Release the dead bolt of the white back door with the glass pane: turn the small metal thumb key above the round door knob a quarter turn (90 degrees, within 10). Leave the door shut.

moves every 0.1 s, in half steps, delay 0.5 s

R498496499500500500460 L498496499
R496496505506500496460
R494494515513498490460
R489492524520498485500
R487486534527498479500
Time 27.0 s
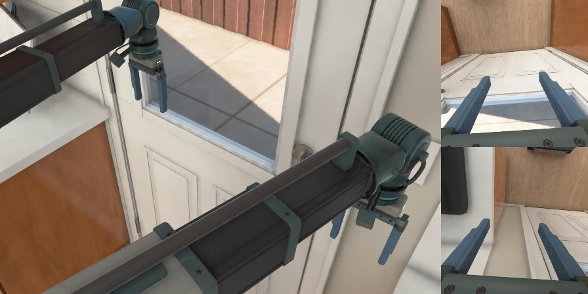C540 R565653363500600500420500560080e545590346 L456653472499600500420500560080e445590450

R485480539530496476460 L499496497
R484474541532496477500
R485468544532496477500
R483462543532496477500
R482456545532496477500
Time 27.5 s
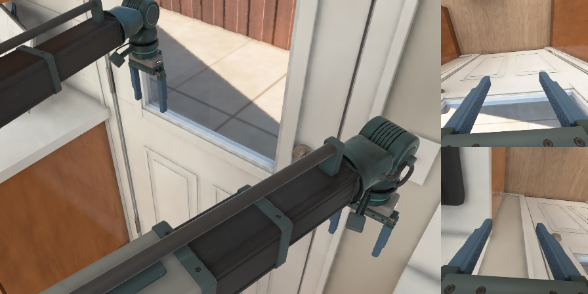C540 R564653367508599511419500559065e540590344 L456653472499600500420500560080e445590450

R481450542532498477500
R482446540532498477500
R481440542532496477500
R481436542534496478500
R482432540533496480500
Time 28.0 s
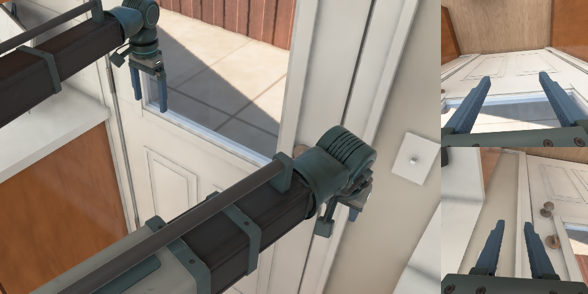C540 R559645379527588540417500556032e525590337 L456653472499600500420500560080e445590450

R480428541534496478500
R480424541534496478500
R480422539533496480500
R480420539533496480500
R479416539533496480500
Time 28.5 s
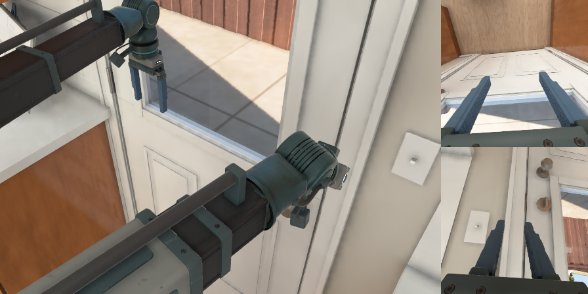C540 R554631391541565564416500554032e511590333 L456653472499600500420500560080e445590450

R479416539533496480500
R479422539530498483500
R477432538527498484500
R477444536521498487500
R477456536516498489500
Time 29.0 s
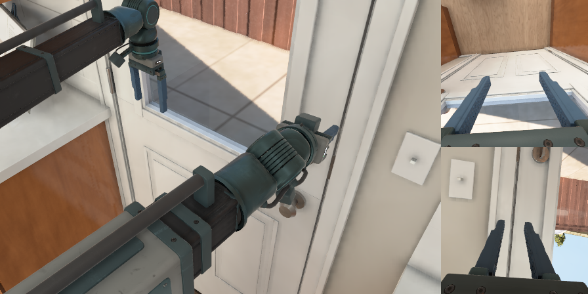C540 R549611403548533581414500551032e503590332 L456653472499600500420500560080e445590450

R477466538512498492500
R477474538509498495500
R478482534506504496500
R482490531503514499500
R485494524500518500500
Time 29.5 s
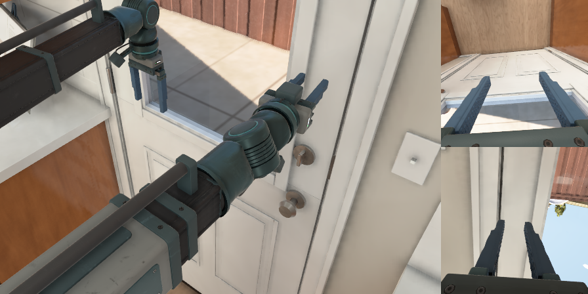C540 R543595413549507587413500549032e497590337 L456653472499600500420500560080e445590450

R489496519500518500500
R493496510500512500500
hold
hold
hold
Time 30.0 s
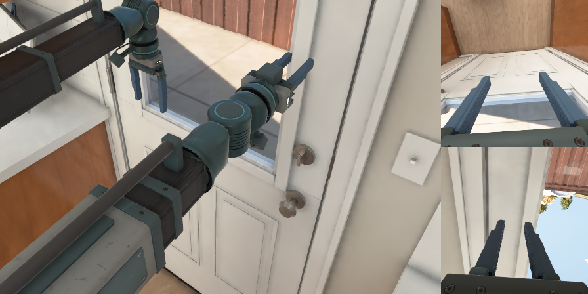C540 R538591423554500584416500554032e492590346 L456653472499600500420500560080e445590450

hold
hold
R498494495
hold
hold
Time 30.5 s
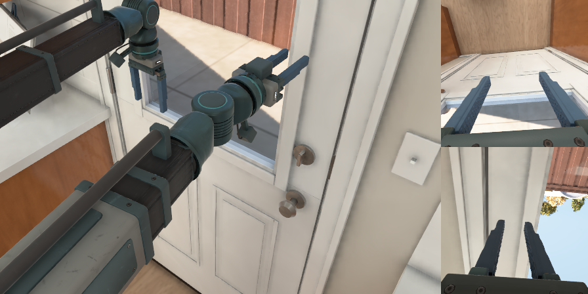C540 R537591425560500580420500560032e487590352 L456653472499600500420500560080e445590450

R499496497500500500500
hold
hold
R499500497 L499500497
R499506497e501512503 L499508497e501512503
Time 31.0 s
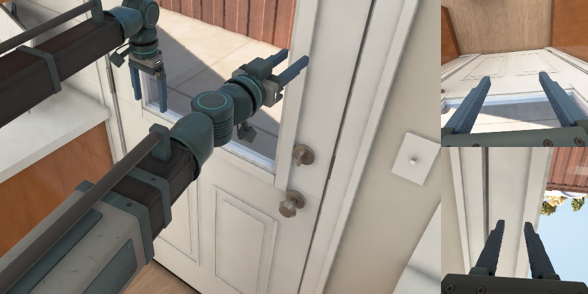C540 R537591425560500580420500560032e487590351 L456653472499600500420500560080e445590450

R499516497e501520503 L499516497e501520503
R499524497e501528503 L499524497e501528503
R499530497e501534503 L499530497e501534503
R499538497e501538503 L498538499e501538503
R499544497e501542503 L498544499e501542503
R498552499e501544503 L499552497e501544503
R499552497e501544503 L501554498e502544501
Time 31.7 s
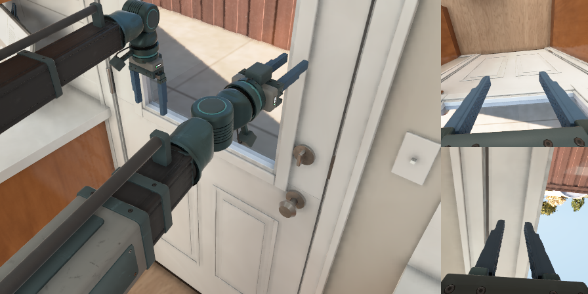C540 R537594425560500580420500560032e487593351 L456656472499600500420500560080e445593450

R499548497e502544501 L501554498e502544501
R499544497e502544501 L499552497e502544501
R499544497e501544503 L499554497e502544501
R497544497e501544503 L499552497e501544503
R499544497e501544503 L499552497e501544503
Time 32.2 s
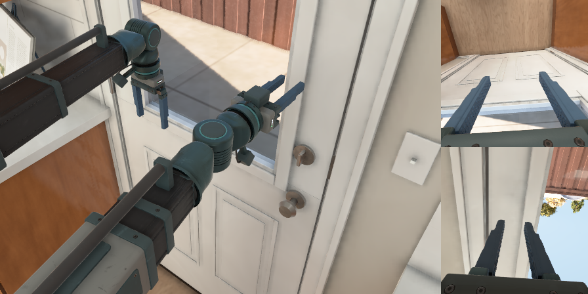C540 R537606425560501580420500560032e487604351 L456668472499600500420500560080e445604450

R499544497e501544503 L499552497e501544503
R499544497e501544503 L498552499e501544503
R499546497e501544503 L498552499e501544503
R499546497e501544503 L499552497e501544503
R499546497e501544503 L501552498e502544501
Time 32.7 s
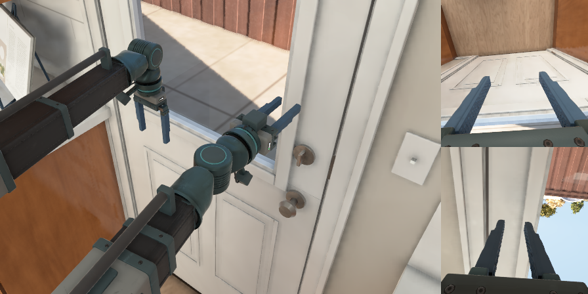C540 R537618425560501580420500560032e487616351 L456680472499600500420500560080e445616450

R499546497e501544503 L501554498e502544501
R499544497e501544503 L499554497e501544503
R499544497e501544503 L499552497e502544501
R499544497e501544503 L498552499e501544503
R498546499e501544503 L498554499e501544503
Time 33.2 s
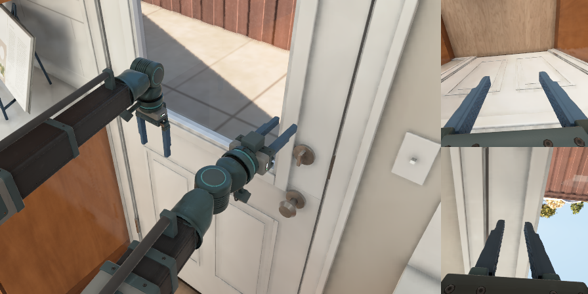C540 R537631425560501580420500560032e487629351 L456693472499600500420500560080e445629450

R498546499e501544503 L499552497e501544503
R499544497e501544503 L501554498e502544501
R499544497e502544501 L501554498e502544501
R499544497e502544501 L499552497e502544501
R499544497e502544501 L499552497e500544500
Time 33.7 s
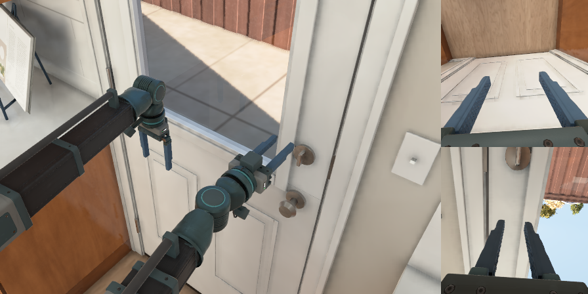C540 R537644424560501580420500560032e487641351 L456705472499600500420500560080e445641450

R499544497e502544501 L498552499e501544503
R501546498e501544503 L500552500e501544503
R501542498e501544503 L498550499e501544503
R499536497e501544503 L499544497e502544501
R498528499e501538503 L499534497e502538501
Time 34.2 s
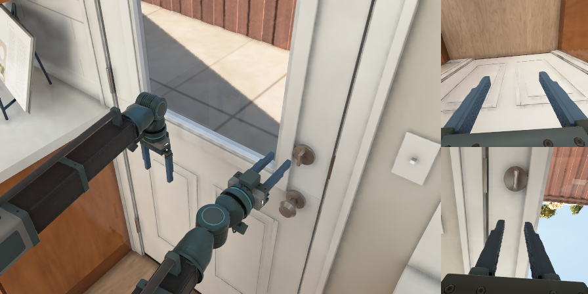C540 R536656425560501580420500560032e487654351 L456718472499600500420500560080e445654450

R498518499e501526503 L501522498e502526501
R499508497e502514501 L501510498e502514501
R499502497
hold
R499496497
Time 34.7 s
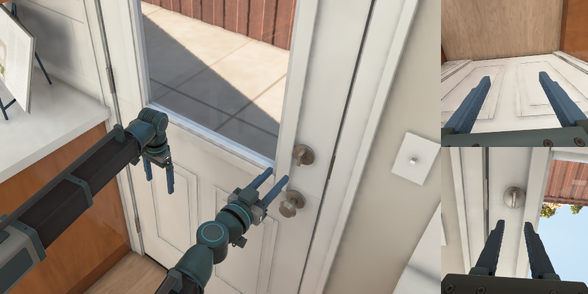C540 R537668424560500580420500560032e487666351 L456730472499600500420500560080e445666450

L498496499
hold
R502496501
R513498515
R529502533497500501500
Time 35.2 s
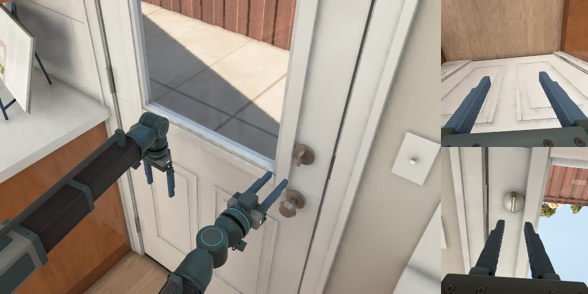C540 R537670425560500580420500560032e487670351 L456733472499600500420500560080e445670450

R543506550497500503500
R552506560497500503500
R552504560
R546502553497500501500
R533500539
R523498528
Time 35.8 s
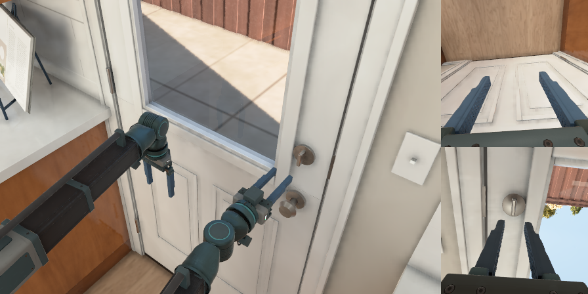C540 R541671430560501580420500560032e490670355 L456733472499600500420500560080e445670450

R514496517
R509496510
hold
hold
hold
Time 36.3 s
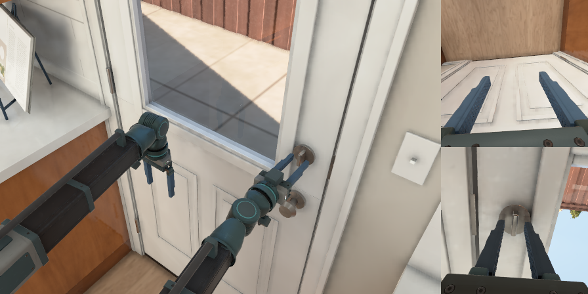C540 R553673444560504580420501560032e502670371 L456733472499600500420500560080e445670450

R499496497500500500476
hold
hold
R498496499
hold
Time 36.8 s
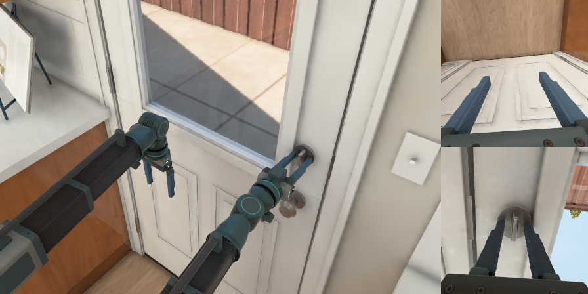C540 R554673447560504580420501560032e505670374 L456733472499600500420500560080e445670450

hold
R499496497507500510500
R499496497520502524497
R499496497533504543500
R498496499548504560500
R498496499558504572500
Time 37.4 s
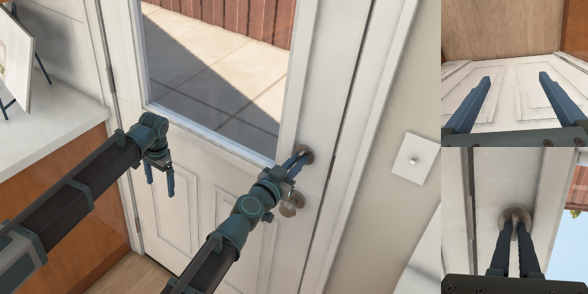C540 R554673447560504580420500560010e505670374 L456733472499600500420500560080e445670450

R498496499562506578500
R498496499563506580500
R498496499560506577500
R498496499553504567500
R498496499544504554500
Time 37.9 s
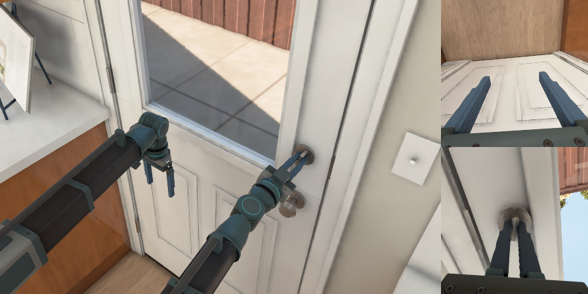C540 R554673447560504580427462557010e505670374 L456733472499600500420500560080e445670450

R498496499532504541500
R498496499522504529500
R498496499514502517500
hold
R498496499502500501504
